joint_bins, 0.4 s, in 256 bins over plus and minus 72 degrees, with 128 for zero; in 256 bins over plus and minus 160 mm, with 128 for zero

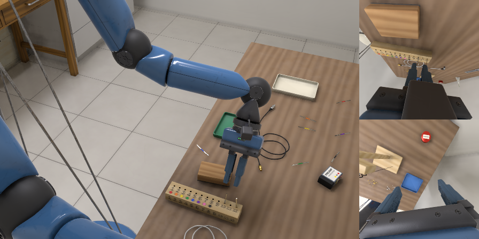R joints 21 22 87 0 -105 132, 552 -392 197, 8 -3 -100, 46 -88 6, 94. L joints 0 20 64 35 -90 79, 528 84 85, -9 -57 -81, 99 -16 0, 15. Torso joints 804. Camera 553 -555 815, -19 74 -65, 97 25 0

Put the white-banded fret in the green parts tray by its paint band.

128 128 128 128 128 128 255 126 130 114 129 139 122 41 128
